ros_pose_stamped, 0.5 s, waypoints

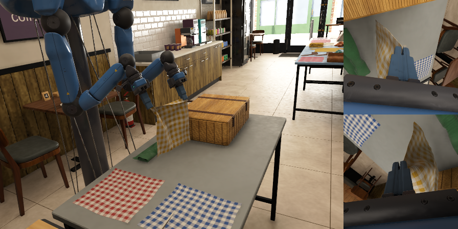R 380 -49 1083, 47 -5 -88, -74 52 -43, 2. L 445 171 1062, 45 -15 -88, 83 -28 48, 2. Base. Camera 1058 -974 1451, -49 80 -34, 87 49 -7
right_pose: {position: {x: 0.3803, y: -0.0489, z: 1.0829}, orientation: {x: -0.468, y: 0.849, z: -0.141, w: 0.199}}
right_gripper: {position: 0.0016}
left_pose: {position: {x: 0.4449, y: 0.1705, z: 1.0624}, orientation: {x: 0.787, y: 0.566, z: 0.144, w: 0.199}}
left_gripper: {position: 0.0023}
base: {forward: 0.0000, left: 0.0000, turn_left: 0.000}

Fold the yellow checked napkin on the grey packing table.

right_pose: {position: {x: 0.3800, y: -0.0489, z: 1.0825}, orientation: {x: -0.468, y: 0.849, z: -0.142, w: 0.198}}
right_gripper: {position: 0.0000}
left_pose: {position: {x: 0.4451, y: 0.1706, z: 1.0620}, orientation: {x: 0.787, y: 0.566, z: 0.144, w: 0.199}}
left_gripper: {position: 0.0053}
base: {forward: -0.0001, left: 0.0001, turn_left: 0.000}
